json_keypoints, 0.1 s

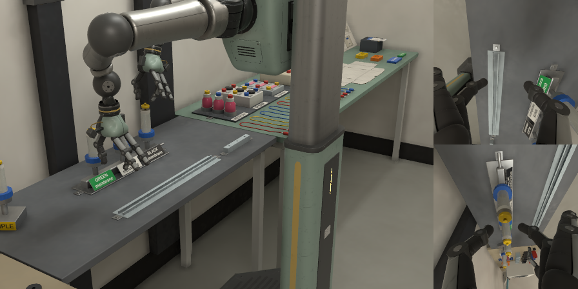R 498 59 230, -4 38 -92, -100 -1 4, 43, tips 0 -31 145, 23 96 135, 0 30 147, -23 97 134. L 329 408 151, -3 1 -100, 100 0 -3, 65, tips 0 42 145, 23 -103 129, 0 -41 147, -23 -103 129. Base. Camera -737 1492 806, 51 -77 -38, -84 -55 -1
{"right": {"points": [503.2, 14.0, 340.7, 530.1, 59.7, 228.5, 466.8, 59.1, 231.0], "thumb": [0.0, -31.2, 144.9], "index": [23.0, 95.9, 135.0], "middle": [0.0, 29.9, 146.9], "ring": [-23.0, 96.9, 133.7]}, "left": {"points": [332.2, 406.8, 270.9, 371.5, 407.8, 149.8, 286.5, 407.5, 152.0], "thumb": [0.0, 42.1, 145.0], "index": [23.0, -102.9, 128.8], "middle": [0.0, -40.6, 146.5], "ring": [-23.0, -102.6, 129.2]}, "base": [0.0, 0.0, 0.000]}

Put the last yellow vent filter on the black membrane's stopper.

{"right": {"points": [501.9, 31.9, 352.6, 530.2, 61.9, 235.4, 466.0, 61.6, 237.4], "thumb": [0.0, -31.3, 144.8], "index": [23.0, 100.5, 131.5], "middle": [0.0, 30.5, 146.8], "ring": [-23.0, 101.7, 130.1]}, "left": {"points": [332.3, 407.2, 270.4, 372.0, 408.5, 149.3, 286.3, 408.1, 151.6], "thumb": [0.0, 42.7, 144.3], "index": [23.0, -102.8, 128.9], "middle": [0.0, -40.6, 146.3], "ring": [-23.0, -102.7, 129.4]}, "base": [0.0, -0.1, 0.000]}
